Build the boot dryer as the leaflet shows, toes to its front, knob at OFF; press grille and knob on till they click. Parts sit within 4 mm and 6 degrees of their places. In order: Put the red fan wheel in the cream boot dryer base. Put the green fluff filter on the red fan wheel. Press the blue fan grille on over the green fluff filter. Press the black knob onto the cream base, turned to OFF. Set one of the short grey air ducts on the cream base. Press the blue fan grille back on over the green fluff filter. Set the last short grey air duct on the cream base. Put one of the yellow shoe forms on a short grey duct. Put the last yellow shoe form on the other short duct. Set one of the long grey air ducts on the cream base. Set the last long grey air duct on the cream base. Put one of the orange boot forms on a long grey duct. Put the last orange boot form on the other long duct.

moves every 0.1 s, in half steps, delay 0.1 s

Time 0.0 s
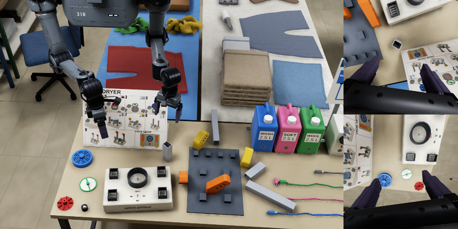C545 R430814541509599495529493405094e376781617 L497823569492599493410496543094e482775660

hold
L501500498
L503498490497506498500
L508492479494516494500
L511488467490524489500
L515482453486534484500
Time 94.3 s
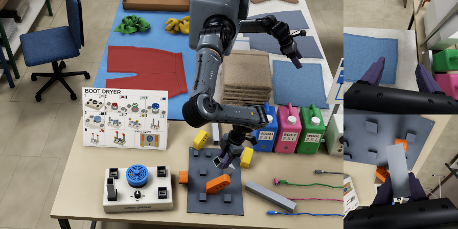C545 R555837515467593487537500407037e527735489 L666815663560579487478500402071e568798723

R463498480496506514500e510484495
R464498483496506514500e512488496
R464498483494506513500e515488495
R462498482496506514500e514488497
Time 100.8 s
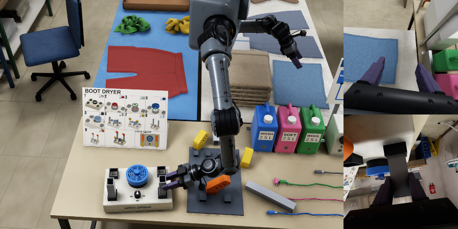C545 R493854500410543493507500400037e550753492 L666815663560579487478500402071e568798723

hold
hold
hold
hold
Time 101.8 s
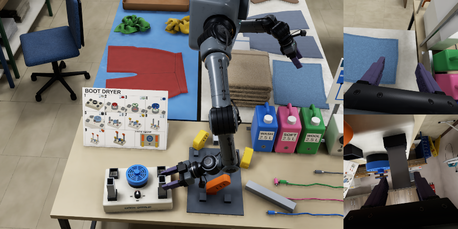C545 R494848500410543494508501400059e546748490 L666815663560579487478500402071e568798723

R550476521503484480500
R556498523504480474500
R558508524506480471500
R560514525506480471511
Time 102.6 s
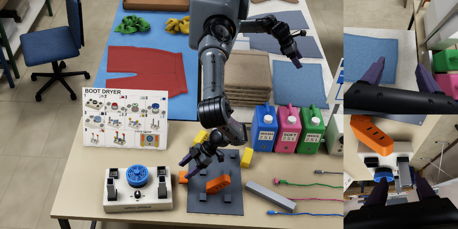C545 R517845510437574477535501406066e538737488 L666815663560579487478500402071e568798723

R562514526512480472500
R561514527514480473500
R561514530517480473500e466488503
R562514529517478473500e460488504
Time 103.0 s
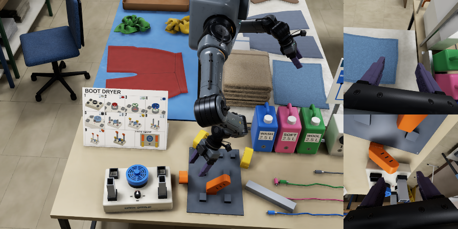C545 R532849517460589477551501414070e533735488 L666815663560579487478500402071e568798723

R558512528516478474500
R559512529517480475500
R561512530520480475500
R560512532522480476500
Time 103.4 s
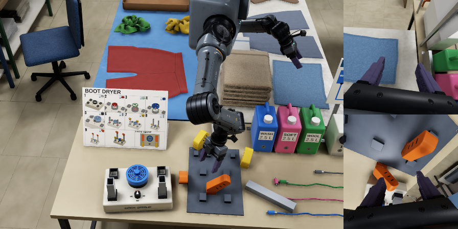C545 R544851523478596483563501422070e528733488 L666815663560579487478500402071e568798723

R559512534521478477500
R561512535522478479500
R561510535524480480500
R559510534524480480500
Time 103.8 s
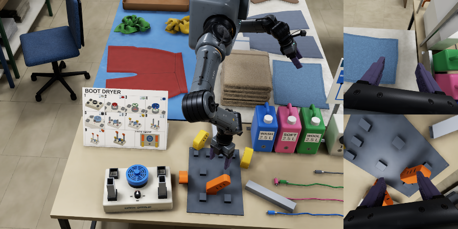C545 R557854530496600497575501434070e525731488 L666815663560579487478500402071e568798723

R556510534526480481500
R556508534528478482500
R556508534527478483500
R556508534527480483500
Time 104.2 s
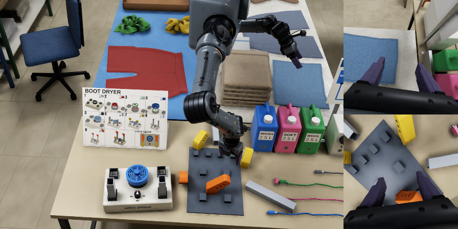C545 R570856538509598516585501447070e527732488 L666815663560579487478500402071e568798724

R555508536528480484500
R554508535527480486500
R555508533526480488500
R548510532527480491500e551524501
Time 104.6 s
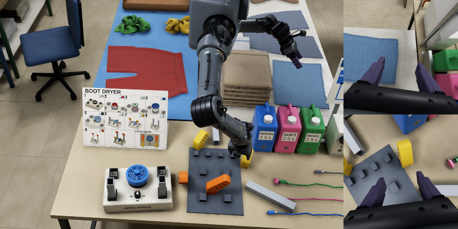C545 R584858547516590541593500463070e536738488 L666815663560579487478500402071e568798724

R537514525521484492500
R526516516515490495500
R511510509508494498500
hold
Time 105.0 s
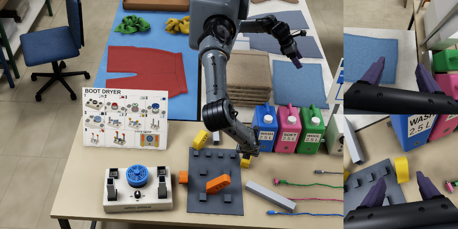C545 R591861552515583554596500472070e543742488 L666815663560579487478501402071e568798723

hold
hold
R503528511
R505554522502502501500
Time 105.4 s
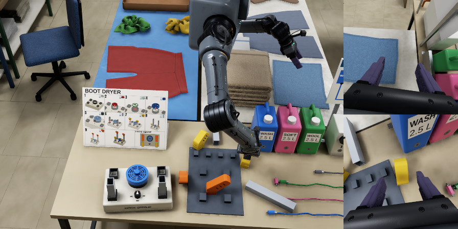C545 R591861552515582555596500474070e544742489 L666815663560579487478500402071e568798723

R506564529503502499500
R506562525
R503552514
R502536504
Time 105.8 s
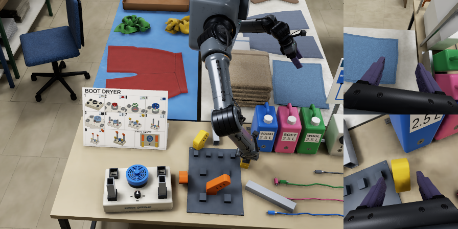C545 R592874557516581556596500473070e552752492 L666815663560579487478500402071e568798723

R501518498
hold
hold
R498500499500500500460
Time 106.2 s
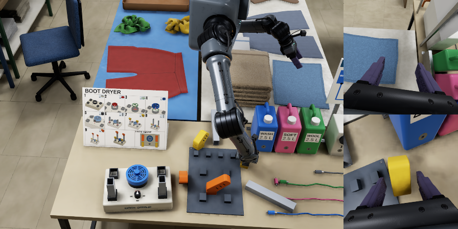C545 R593879558516581556596500473070e554756494 L666815663560579487478500402071e568798723

R498500499500500500460
R500500500500500500460
hold
R500500500500500500460
R500500500500500500460
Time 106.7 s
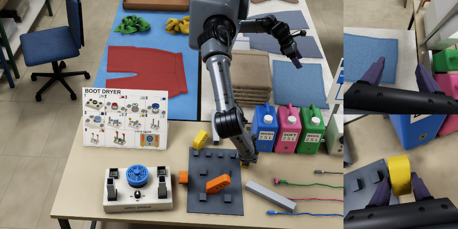C545 R593879558516581556596500473041e554756494 L666815663560579487478500402071e568798723

hold
hold
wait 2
R500478500
R500454500
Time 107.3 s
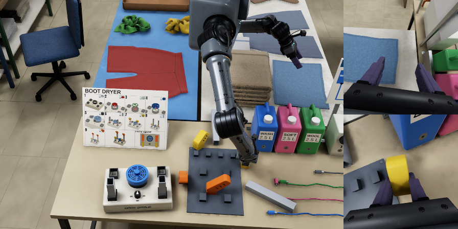C545 R593879558516581556596500473037e554756494 L666815663560579487478500402071e568798723

R499442497
R500442500
R502452501
R499464502
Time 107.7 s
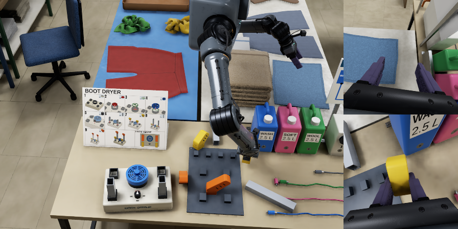C545 R593867557516581556596500473037e548748491 L666815663560579487478500402071e568798723

R500480500
hold
hold
hold
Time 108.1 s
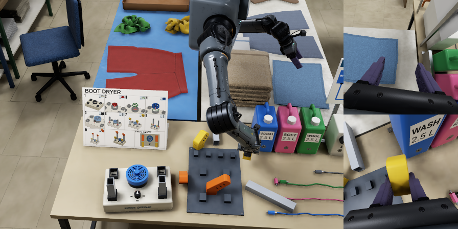C545 R593863558516581556596500473037e546745490 L666815663560579487478500402071e568798723

B500500499
B499500495
B498500487
B498499478
B497499469
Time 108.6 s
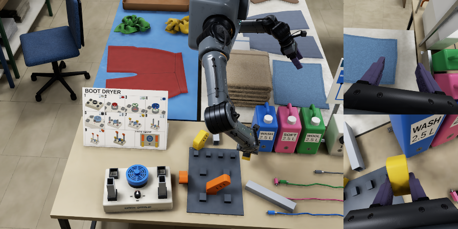C545 R591863557517581556596500471037e543745490 L666815661560579486476500403071e569798723

B496499460
B495499452
B494499445
B493499439
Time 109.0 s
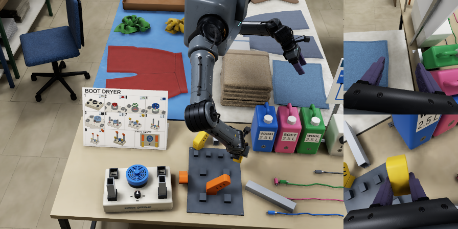C545 R580863553523581554592500460037e525745492 L667815647558579479465501406071e578798720

B493499433
B492499429
B492499425
R499500502 B492499422
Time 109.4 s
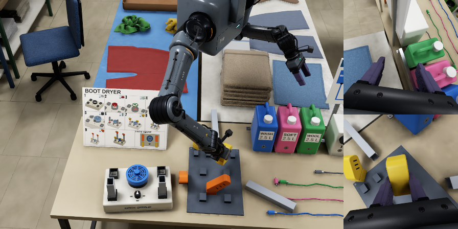C545 R560863549534581548582500442037e494745501 L664815625553579468447501415071e592798714

B492499421
B491499421
B491499421
B492499422
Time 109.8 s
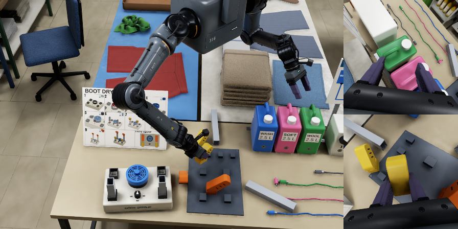C545 R536863551544581538565500424037e460745520 L655815598543579456428501431071e607798702

B492499426
B492499430
B493499434
B494499440
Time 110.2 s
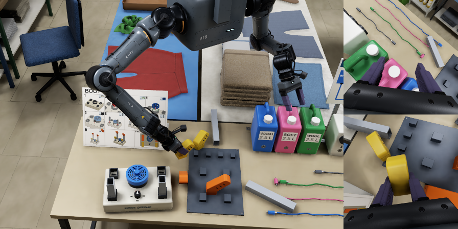C545 R514863558552581527546500411037e433745545 L641815576532579447414501449071e618798689

B495499446
B495499454
B496499462
B497499470
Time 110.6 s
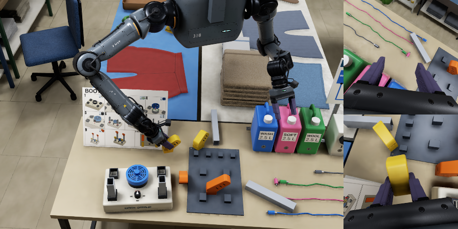C545 R498863566556581517529500404037e415745570 L626815562522579442406501466071e625798675

B498500479
B498500488
hold
hold
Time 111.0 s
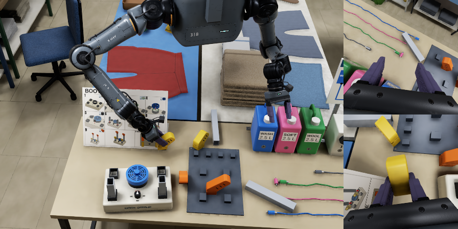C545 R494863570557581514523500403037e411746577 L621815558518579441404501471071e626798672

hold
hold
hold
R490492485500512500500
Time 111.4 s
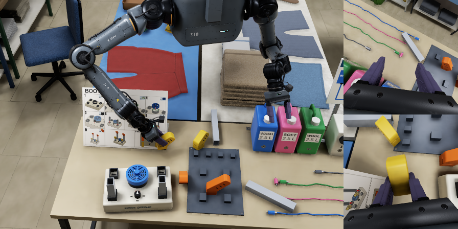C545 R494863569557581514524500403037e412746576 L621815558518579441404500471071e626798672

R480482467500524500500
R473478456500530500500
R472476450500534500500
R471474447498538499500
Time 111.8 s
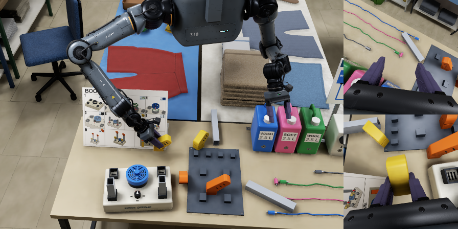C545 R489859562558581503505500400037e409742580 L621815558518579441404500471071e626798672

R468474448498538499500
R468474448501538498500
R469472446500538500500
R467474447500536500500
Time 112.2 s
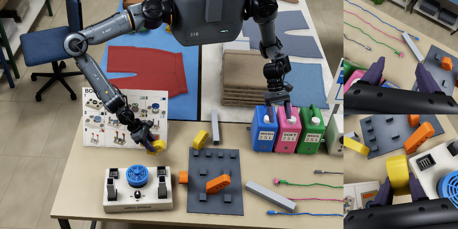C545 R483853550557581486476500403037e404738586 L621815558518579441404500471071e626798672

R467474447498536499500
R467474447498538499500
R467474450500538500500
R467474447500538500500
